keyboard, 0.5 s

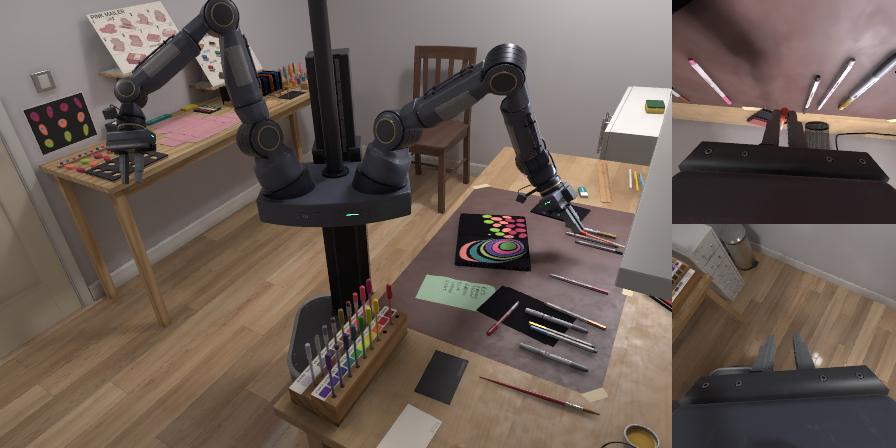R -566 473 1095, -2 80 -61, -100 0 4, 24. L 593 743 1114, 47 75 -47, 67 5 74, 10. Base. Camera 820, -5 51 86, 100 10 0

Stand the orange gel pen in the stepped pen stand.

L> a70 r80 s50 q1 j17 x10
